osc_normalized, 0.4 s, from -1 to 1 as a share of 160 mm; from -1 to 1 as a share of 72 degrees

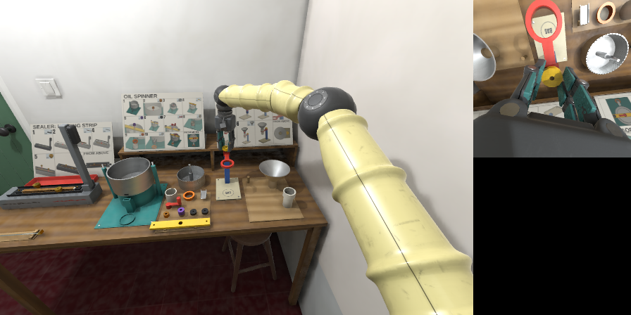R 967 62 223, 0 0 -100, 34 94 0, 34. Camera 140 1 666, 85 1 -52, 1 -100 0

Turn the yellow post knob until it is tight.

[0.000, 0.001, 0.000, 0.000, 0.001, -0.435, 0.56]
